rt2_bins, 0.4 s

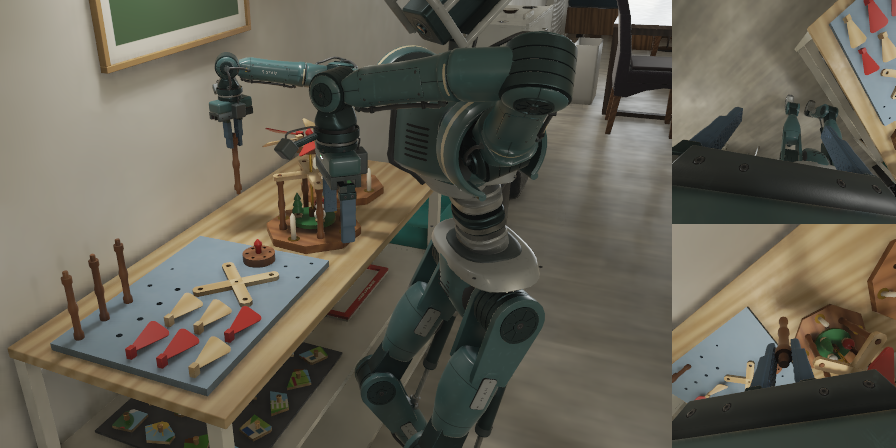R 426 -572 1033, 0 0 -100, -85 -52 0, 20. L 329 257 1158, 0 0 -100, 0 -100 0, 110. Base. Camera 550 1222 1613, -20 -88 -42, -97 23 -3

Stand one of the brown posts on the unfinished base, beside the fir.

0 128 128 128 128 128 128 255 128 128 128 128 128 128 0 93 83 121
